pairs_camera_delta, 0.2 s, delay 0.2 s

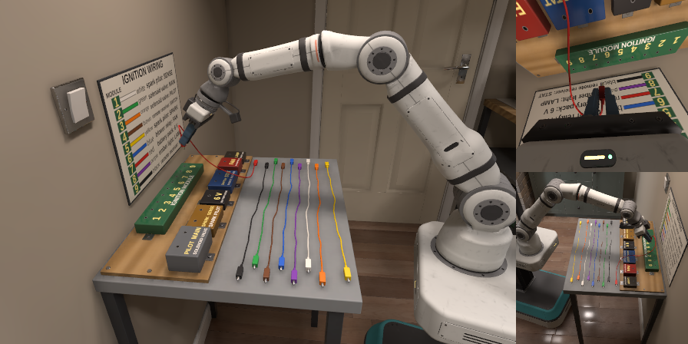R -205 -92 927, -55 71 44, -21 39 -90, 11. Base. Camera 1350, -4 -89 -46

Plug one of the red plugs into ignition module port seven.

position x=-14 y=+54 z=+42 rotation rx=+4.9 ry=-6.4 rz=+1.8 grip=-10 | base forward=+0 left=+0 turn_left=+0.0
